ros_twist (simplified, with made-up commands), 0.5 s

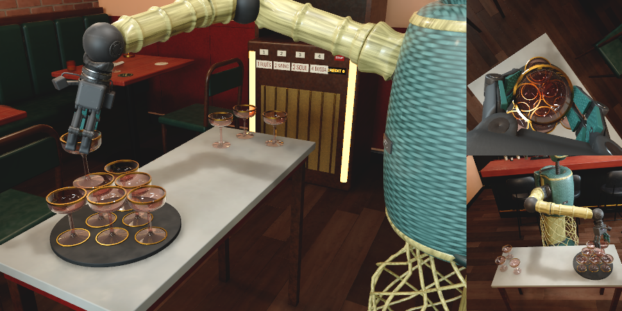R 886 -48 260, 33 7 -94, 21 -98 0, 89. Base. Camera 464 916 621, 7 -92 -38, -100 -6 -2

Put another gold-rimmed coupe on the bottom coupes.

twist: {linear: {x: 0.002, y: 0.003, z: -0.014}, angular: {x: 0.00, y: 0.00, z: 0.00}}
gripper: {position: 0.084}
cmd_vel: {linear: {x: 0.000, y: 0.000}, angular: {z: 0.000}}
